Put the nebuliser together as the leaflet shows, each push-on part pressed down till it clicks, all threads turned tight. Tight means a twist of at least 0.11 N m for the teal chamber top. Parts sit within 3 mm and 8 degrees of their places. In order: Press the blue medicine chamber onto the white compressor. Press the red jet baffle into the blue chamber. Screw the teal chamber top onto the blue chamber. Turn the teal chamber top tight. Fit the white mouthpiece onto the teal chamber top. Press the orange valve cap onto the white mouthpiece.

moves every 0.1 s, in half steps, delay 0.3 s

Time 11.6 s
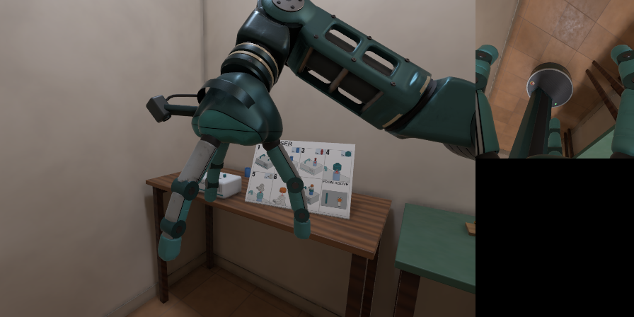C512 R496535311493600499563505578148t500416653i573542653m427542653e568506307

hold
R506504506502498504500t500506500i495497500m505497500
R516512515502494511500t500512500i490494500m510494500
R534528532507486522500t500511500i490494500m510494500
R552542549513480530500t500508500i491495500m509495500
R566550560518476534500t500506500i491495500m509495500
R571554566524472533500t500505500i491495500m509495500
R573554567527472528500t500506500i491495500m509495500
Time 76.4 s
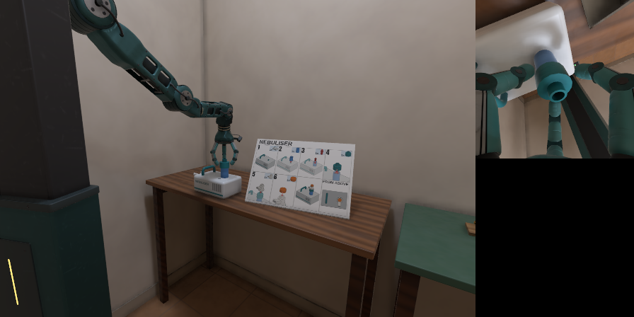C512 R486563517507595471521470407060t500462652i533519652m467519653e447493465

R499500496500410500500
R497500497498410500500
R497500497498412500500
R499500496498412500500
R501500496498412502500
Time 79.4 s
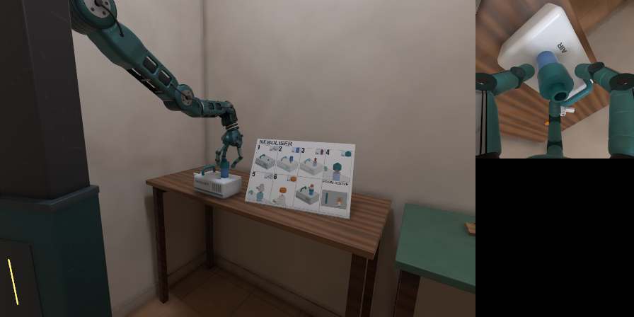C512 R487563516472596507407471524060t500462652i533519652m466519653e447492465

Rt500504501i496498500m505497500
Rt500504500i496498500m504498500
Rt500505500i496498500m504498500
Rt500505500i496498500m501500500
Rt500505500i496498500
Rt500501500i499499500m502499500
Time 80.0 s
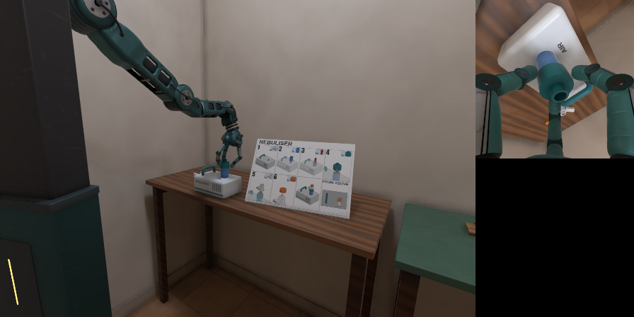C512 R487563516472596507407471524047t500468652i527516652m472516653e447493465

Rt500504498i494497497m508496497
Rt500508497i489494496m513493496
Rt500510497i487493495m514492495
Rt500509497
R500498500500506500500
R500500498500516500500
R498500498500534500500
R497500497500556500500
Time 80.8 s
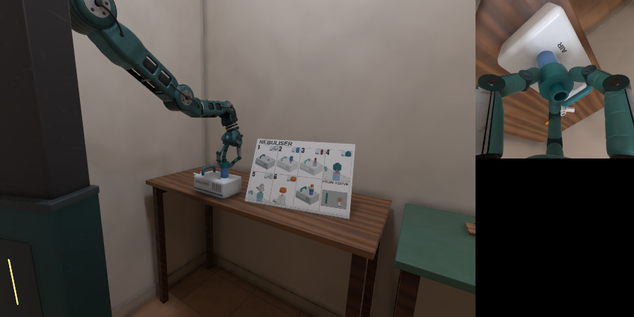C512 R487563516472596507408471525042t500472652i526515652m474515652e447493465

R497500497500574500500
R495500497500584500500
R496500499500588500500
R496500499500590500500
R496500499500592500500
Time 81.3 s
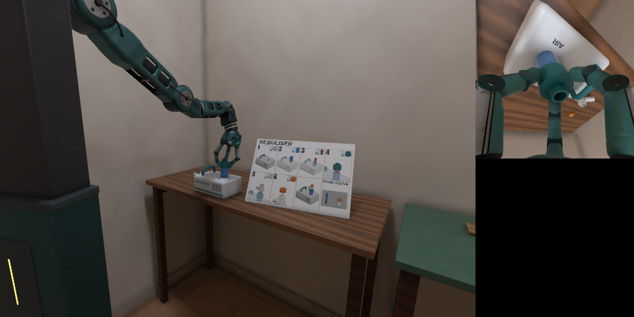C512 R487563516478596519428471563042t500472652i526515652m474515652e447494464

R496500501500592500500
R496500501500590502500
R496498501502590502500
R497500503502592500500
R497500503500592500500
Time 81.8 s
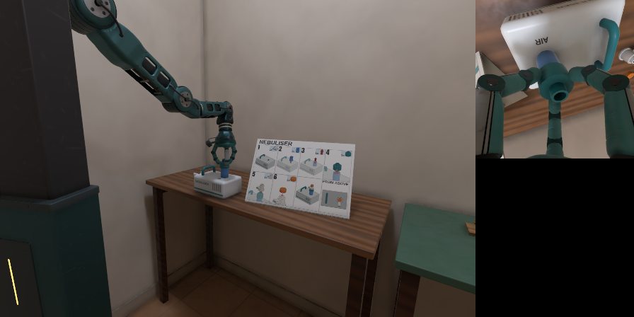C512 R486563516500596529497471596042t500472652i525515652m474515652e447494464

R498498502500590500500
R499500504502590500500
R501500504502592500500
R501500504502592500500
R503500503502592500500
